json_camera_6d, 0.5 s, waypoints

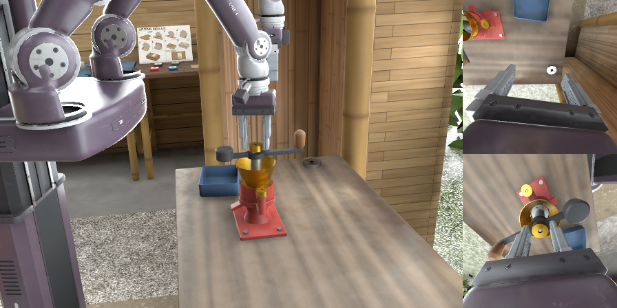R 56 -25 1063, 5 94 35, -99 -2 17, 40. L 114 -226 1273, 4 94 35, 8 -35 93, 94. Base. Camera 552, -5 -94 -35
{"right": {"position": [0.056, -0.025, 1.063], "rotation": [-0.165, 0.349, -0.922, -0.985, -0.016, 0.171], "gripper": 0.040}, "left": {"position": [0.114, -0.226, 1.273], "rotation": [-0.996, 0.011, 0.090, 0.080, -0.353, 0.932], "gripper": 0.094}, "base": [0.000, 0.000, 0.000]}

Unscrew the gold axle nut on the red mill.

{"right": {"position": [0.055, -0.026, 1.063], "rotation": [-0.981, 0.102, -0.165, -0.190, -0.336, 0.923], "gripper": 0.040}, "left": {"position": [0.114, -0.226, 1.273], "rotation": [-0.996, 0.013, 0.091, 0.080, -0.350, 0.933], "gripper": 0.094}, "base": [0.000, 0.000, 0.000]}
